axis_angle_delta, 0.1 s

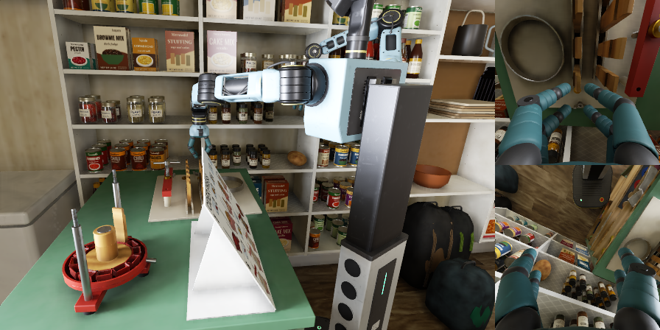R 376 -167 358, 0 0 -100, 0 100 0, 112, tips 19 -66 131, 19 66 131, -19 66 131, -19 -66 131. L 604 247 142, -1 0 -100, 40 91 0, 18, tips 18 17 131, 19 -17 131, -19 -17 131, -19 17 131. Base. Camera -520 825 507, 76 -57 -31, -59 -81 3

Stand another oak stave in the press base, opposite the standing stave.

right position: 0.0 0.0 0.0
left position: 0.1 0.0 -0.5; gripper: 1.8; thumb: 0.0 0.0 0.0; index: 0.0 0.0 0.0; middle: 0.0 0.1 -0.1; ring: 0.0 0.0 0.0
base: 0.0 0.0 0.0
